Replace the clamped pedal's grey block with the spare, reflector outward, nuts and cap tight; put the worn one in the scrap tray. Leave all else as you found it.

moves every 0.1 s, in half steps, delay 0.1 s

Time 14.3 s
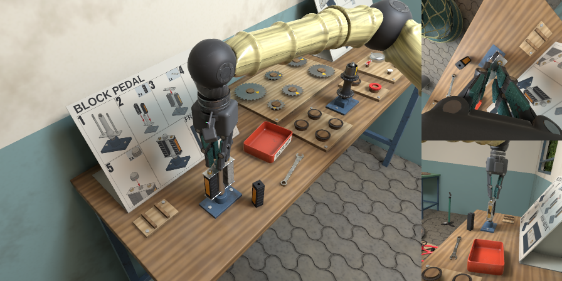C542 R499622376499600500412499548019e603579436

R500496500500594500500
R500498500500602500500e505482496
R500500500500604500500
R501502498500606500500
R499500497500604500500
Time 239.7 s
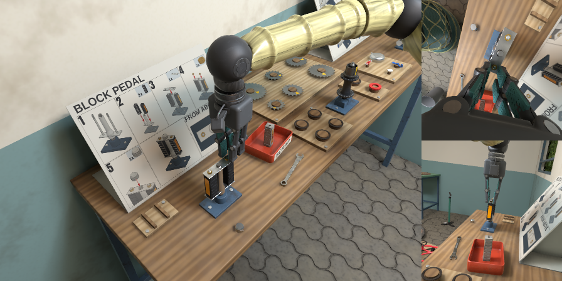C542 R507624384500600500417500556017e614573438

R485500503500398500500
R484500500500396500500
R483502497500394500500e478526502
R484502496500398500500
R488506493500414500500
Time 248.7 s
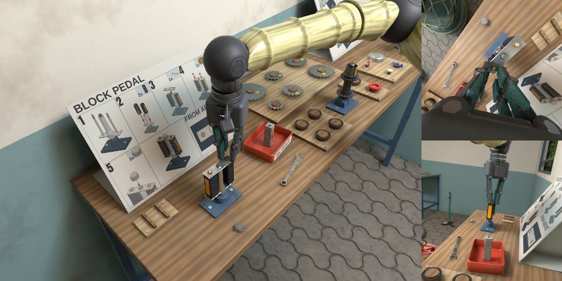C542 R505625385500600500403500524017e613576439

R483500497500396500500e482516499
R486502497500396500500e482518499
R488504493500412500500e484518500
R491508492500432500500
R494506494500460500500
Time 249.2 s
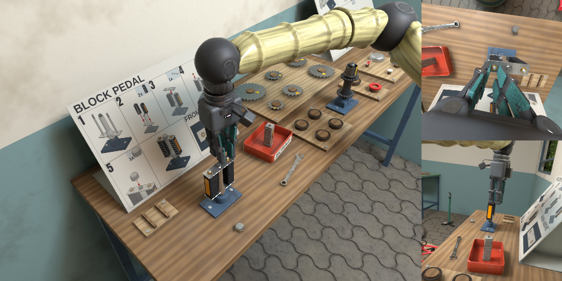C542 R502626384500600500420500440017e608581439

hold
hold
R503504502500524500483
R505504503500546500500
R507504504502556501500
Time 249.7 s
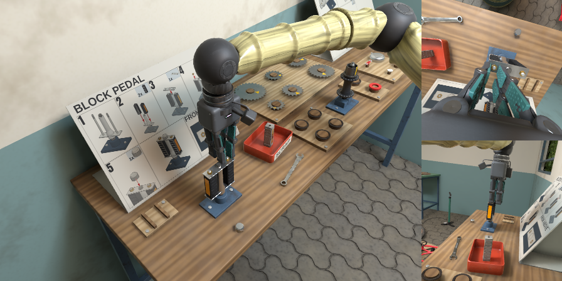C542 R501626384500600500424500435016e608582439

R508504502502558501500
R508504502500558500500
R508504502500558500500
R509504500501558498500
R507504499501556498500e506496501
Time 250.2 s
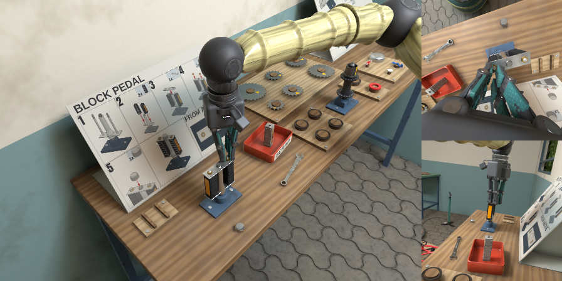C542 R504626385500600500401500485009e611579439

R505504498500544500500
R504504497500530500500
R503504499500522500500
R503504499500520500500
R503504499500520500500
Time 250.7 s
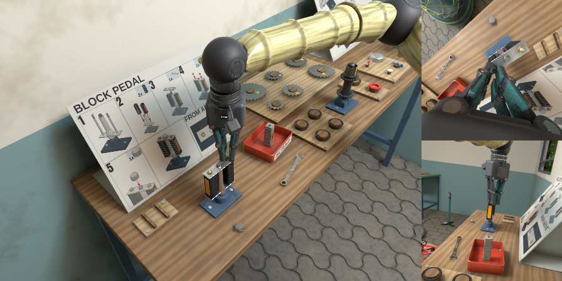C542 R505626385500600500401500516009e612578440

R503504499501520498500
R503504499501522498500
R502504497500522500500
R502504497502520501500
R504504497502520501500
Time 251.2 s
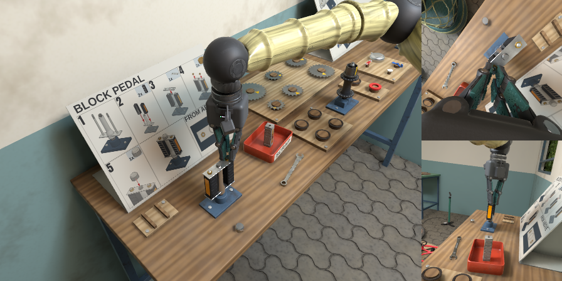C542 R506626385500600499406500533009e613576439

R504504497500520500500
R504504497500522500500
R505504496501536498500
R506504494501550498500
R506504494500556500500
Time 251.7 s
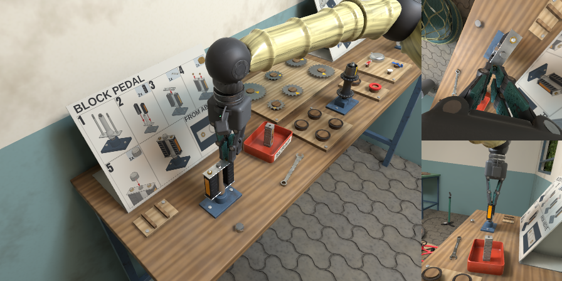C542 R507626385500600500417500555009e614575439

R507504492500558500500e505494498
R507504492500558500500
R505504491500556500500
R504504493500544500500
R501504494498528499500
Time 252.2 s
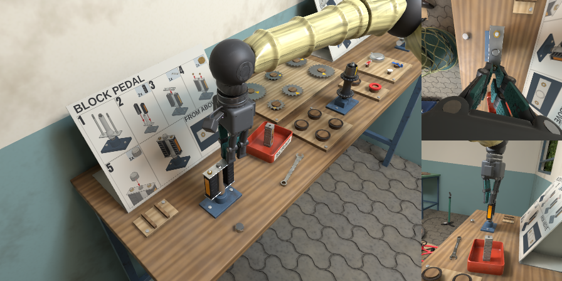C542 R508626383499600500453499588009e615572438

R500504496498522499500
R500504496500522500500
R500504496501520498500
R498500499500494500500
hold
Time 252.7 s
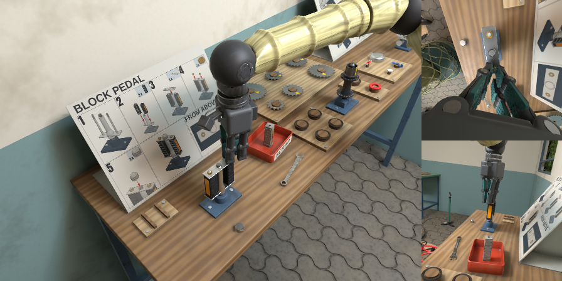C542 R509626382500600500468500595009e615570438

hold
hold
hold
R499500497500514500500
R500500496500526500500
R501500494500532500500
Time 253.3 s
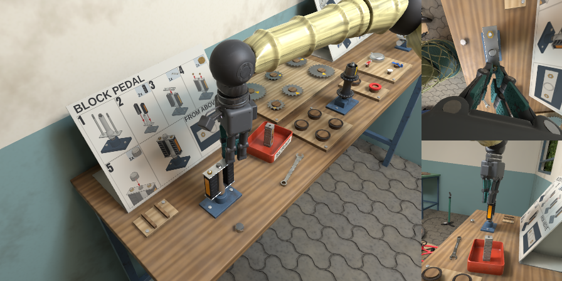C542 R509626382500600500468500595009e615570438

R501500494498530499500
R500500496498518499500
hold
hold
R500500496500522500500
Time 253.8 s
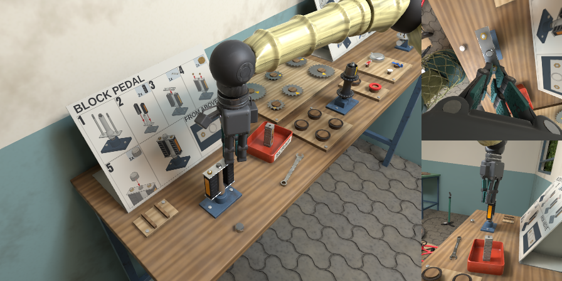C542 R509626381500600500485500599009e616569437

R500500491500544500500
R500500491500552500500
R499500490500548500500e498490495
R499500493500536500500e497494496
R498500495500524500500
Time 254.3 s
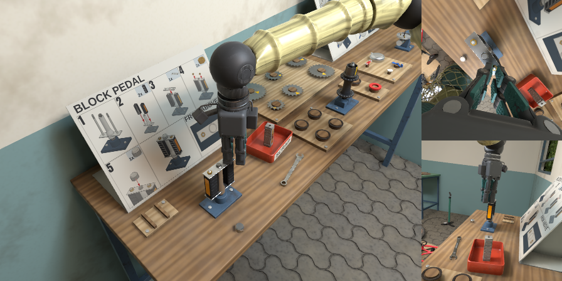C542 R509626380500600500522500598009e615566435

R500500496500520500500
R500500496500518500500
R499500497500516500500
R500500496500520500500
R498500495500532500500
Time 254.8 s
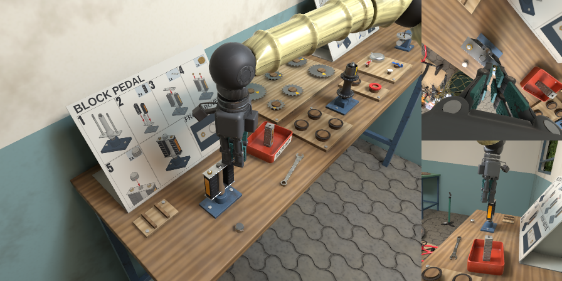C542 R509626379500600500538500592009e615564435

R497500494500542500500
R497500494500536500500
R498500495500524500500
R499500497500518500500
R499500497500518500500
